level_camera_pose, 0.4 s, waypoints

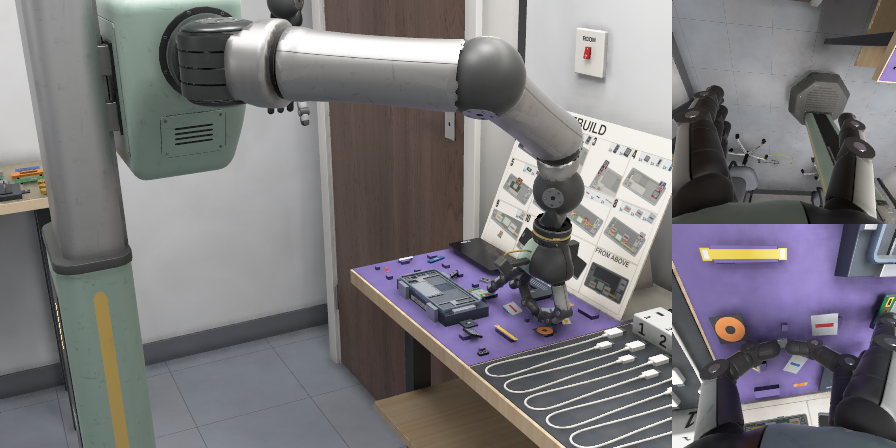R 308 628 1247, -7 99 12, -44 -14 88, 5, tips 0 -13 129, 23 99 132, 0 9 130, -23 97 134. L -112 377 1775, 0 100 0, 40 0 -92, 126, tips 0 76 145, 23 -74 147, 0 -74 147, -23 -74 147. Base. Camera 632, -2 34 94, 100 4 0
R577657562493599512456486588005t500500500i500500500m500500500r500500500 L472594694500600500540500408126t500500500i500500500m500500500r500500500 B500500500

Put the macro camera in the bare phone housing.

R577655562493599512456486588000t500502499i500494505m500496499r500497502
